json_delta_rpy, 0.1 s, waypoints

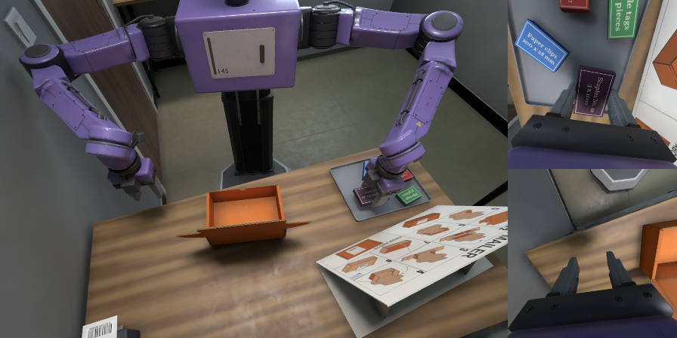R 477 -273 976, 0 0 -100, -9 100 0, 50. L 469 365 889, 0 0 -100, 98 19 0, 55. Base. Camera 839 37 1579, -57 -2 -82, 3 100 -5

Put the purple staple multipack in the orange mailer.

{"right": {"position": {"x": -0.3, "y": 0.0, "z": 0.5}, "rotation": {"roll": 0.0, "pitch": -0.5, "yaw": -0.1}}, "left": {"position": {"x": 8.0, "y": -47.7, "z": 71.4}, "rotation": {"roll": 0.1, "pitch": 0.0, "yaw": 0.0}, "grip": 0.56}, "base": {"forward": -0.1, "left": 0.0, "turn_left": 0.0}}
